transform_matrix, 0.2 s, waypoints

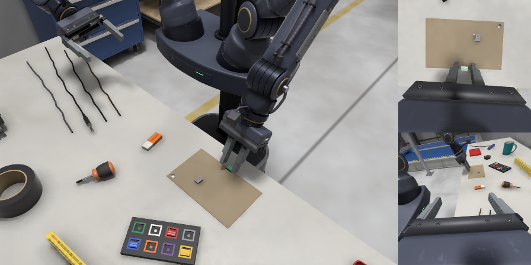R 456 -38 1036, -13 93 -36, 99 11 -6, 110. L 431 411 891, 43 -2 -90, -5 -100 0, 27. Camera 816 683 1486, -49 -48 -72, -70 72 0
right matrix: 0.020 0.992 -0.128 0.456 0.363 0.112 0.925 -0.038 0.932 -0.065 -0.357 1.036; gripper: 0.110
left matrix: 0.901 -0.050 0.431 0.431 -0.045 -0.999 -0.021 0.411 0.431 0.000 -0.902 0.891; gripper: 0.027

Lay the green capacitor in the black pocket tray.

right matrix: 0.019 0.992 -0.128 0.456 0.362 0.112 0.925 -0.038 0.932 -0.064 -0.357 1.036
left matrix: 0.901 -0.049 0.431 0.431 -0.044 -0.999 -0.021 0.411 0.431 0.000 -0.902 0.883
